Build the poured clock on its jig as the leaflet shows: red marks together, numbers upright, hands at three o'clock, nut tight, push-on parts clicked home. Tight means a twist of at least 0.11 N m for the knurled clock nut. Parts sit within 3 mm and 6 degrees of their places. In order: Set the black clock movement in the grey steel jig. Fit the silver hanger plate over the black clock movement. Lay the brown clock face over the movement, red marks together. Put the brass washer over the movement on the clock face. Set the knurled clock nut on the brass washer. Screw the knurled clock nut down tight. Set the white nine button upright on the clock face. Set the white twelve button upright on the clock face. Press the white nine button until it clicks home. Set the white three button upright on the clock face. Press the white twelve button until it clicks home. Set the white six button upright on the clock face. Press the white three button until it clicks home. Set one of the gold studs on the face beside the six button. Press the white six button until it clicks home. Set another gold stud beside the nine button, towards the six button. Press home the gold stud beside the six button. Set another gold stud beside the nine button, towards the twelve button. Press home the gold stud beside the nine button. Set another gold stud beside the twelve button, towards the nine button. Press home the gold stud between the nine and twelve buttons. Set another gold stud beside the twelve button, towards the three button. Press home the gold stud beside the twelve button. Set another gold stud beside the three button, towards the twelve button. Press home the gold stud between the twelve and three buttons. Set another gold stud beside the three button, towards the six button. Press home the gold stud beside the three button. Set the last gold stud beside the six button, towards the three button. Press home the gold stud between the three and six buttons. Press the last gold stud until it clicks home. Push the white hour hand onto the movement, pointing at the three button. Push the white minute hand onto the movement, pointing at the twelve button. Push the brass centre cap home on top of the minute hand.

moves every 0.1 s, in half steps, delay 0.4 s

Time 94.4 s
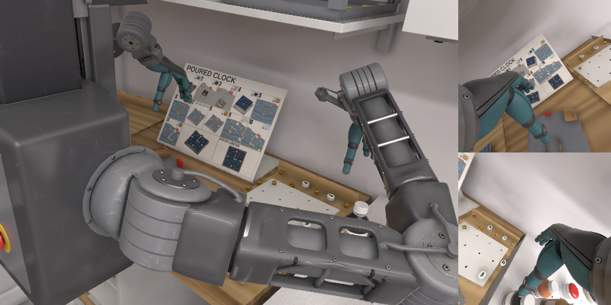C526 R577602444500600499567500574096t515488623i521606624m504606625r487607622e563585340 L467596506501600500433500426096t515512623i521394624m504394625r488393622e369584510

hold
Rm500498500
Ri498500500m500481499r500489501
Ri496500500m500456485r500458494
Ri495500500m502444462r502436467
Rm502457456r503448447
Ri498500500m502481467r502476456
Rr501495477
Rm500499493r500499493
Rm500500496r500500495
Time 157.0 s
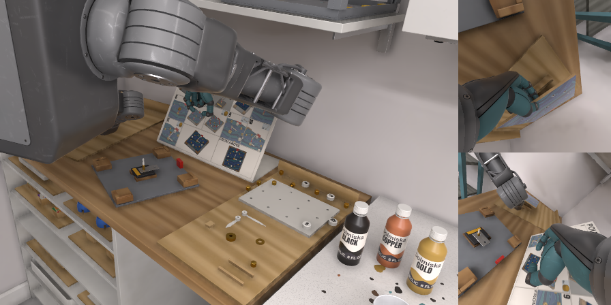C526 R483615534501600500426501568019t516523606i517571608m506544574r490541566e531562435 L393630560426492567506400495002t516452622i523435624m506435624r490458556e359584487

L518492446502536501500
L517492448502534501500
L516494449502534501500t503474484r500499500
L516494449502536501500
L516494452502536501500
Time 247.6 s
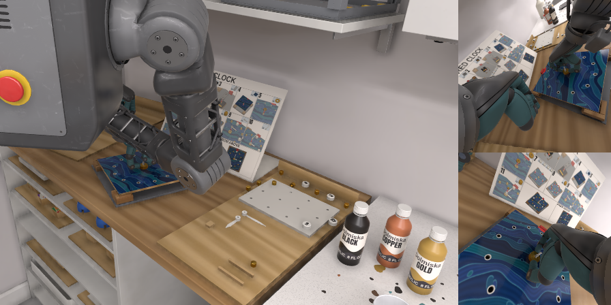C526 R444650510500600500585500552013t517528607i518565608m507545563r489543556e489603435 L421627546499600500401499512000t521456580i517452624m507456574r490460566e345555485

R505500504500398500500i500500499m500500506r501499505
R502500501500390500500m500500506r501499505e616460495
R500500503499388502500t500501499
R500498503499388502500r500499503
R499498502500388503500e591430518
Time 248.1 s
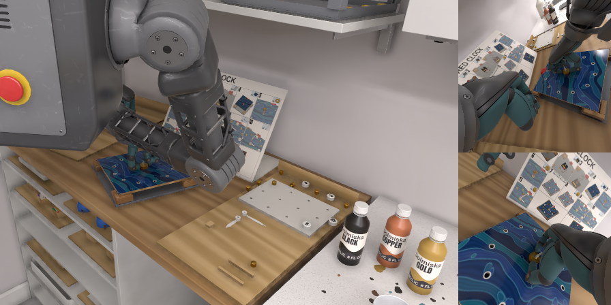C526 R444650511500600500564500577015t517526607i518567608m507544568r489542560e497602435 L421627546499600500401499512000t521456580i517452624m507456574r490460566e345555485

R497498500500388503500r500500501
R499498504500396503500r500500501
R498498503499408502500
R499498502499418502500
R499498502499424502500
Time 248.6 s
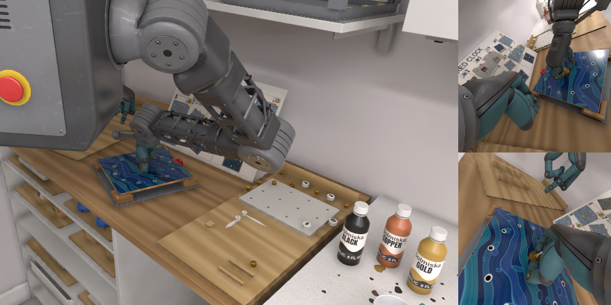C526 R444651511501600500471501596014t517527606i518567607m507544574r490540565e523589435 L421627546499600500401499512000t521456580i517452624m507456574r490460566e345555485

R499498502499426502500m500499501e496450552
R496498502499428502500
R498498503499424502500
R497500500499418502500
R496498499500412503500
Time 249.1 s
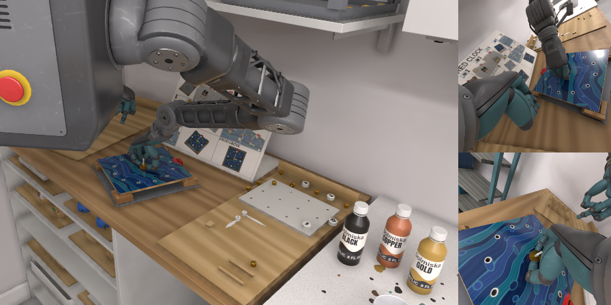C526 R444651511501600500413501549014t517527606i518567607m507544574r490540566e532573446 L421627546499600500401499512000t521456580i517452624m507456574r490460566e345555485

R496498499500402500500
R497500498500406500500
R496498499500440500500
hold
hold
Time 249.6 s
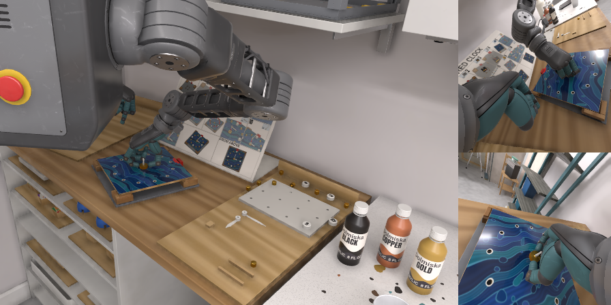C526 R444651511500600500402500480014t517527606i518567607m507543575r490540566e524570457 L421627546499600500401499512000t521456580i517452624m507456574r490460566e345555485

hold
Rt500505500i500495500
hold
hold
Rt500499500i500499500
